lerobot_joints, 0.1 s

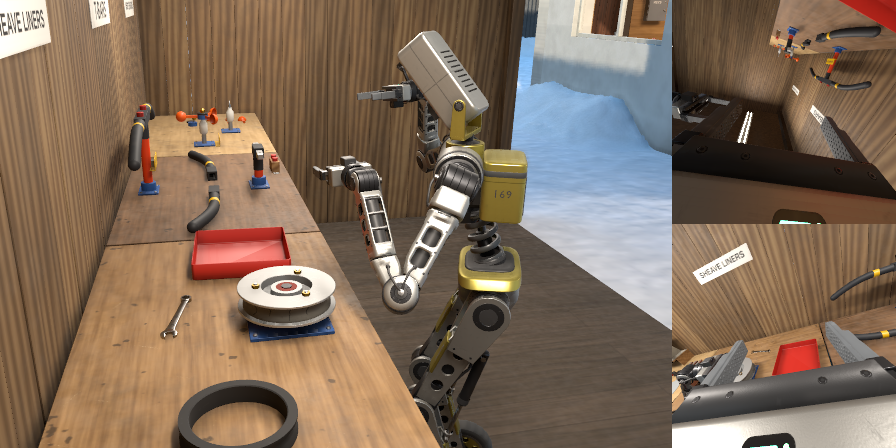R joints 41 58 27 141 -93 78 33, 350 -238 464, 84 53 -7, 52 -84 -13, 110. L joints 21 33 -5 143 -110 59 1, 380 72 312, 53 -85 -7, 85 53 -5, 110. Torso joints 421. Base. Camera 17 1740 753, 20 -92 -33, -98 -21 0
{"right_j1.pos": 41.0, "right_j2.pos": 57.8, "right_j3.pos": 26.5, "right_j4.pos": 140.5, "right_j5.pos": -93.0, "right_j6.pos": 77.9, "right_j7.pos": 32.9, "right_grip.pos": 100, "left_j1.pos": 20.9, "left_j2.pos": 32.9, "left_j3.pos": -5.2, "left_j4.pos": 143.4, "left_j5.pos": -109.7, "left_j6.pos": 58.6, "left_j7.pos": 1.3, "left_grip.pos": 100, "t1.pos": 420.6, "forward.pos": 0.0, "left.pos": 0.0, "turn_left.pos": 0.0}

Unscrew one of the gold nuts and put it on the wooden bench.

{"right_j1.pos": 40.9, "right_j2.pos": 57.8, "right_j3.pos": 26.8, "right_j4.pos": 140.6, "right_j5.pos": -92.9, "right_j6.pos": 78.0, "right_j7.pos": 32.9, "right_grip.pos": 100, "left_j1.pos": 20.9, "left_j2.pos": 32.8, "left_j3.pos": -5.3, "left_j4.pos": 143.4, "left_j5.pos": -109.8, "left_j6.pos": 58.6, "left_j7.pos": 1.4, "left_grip.pos": 100, "t1.pos": 420.7, "forward.pos": 20.3, "left.pos": 1.5, "turn_left.pos": 7.2}
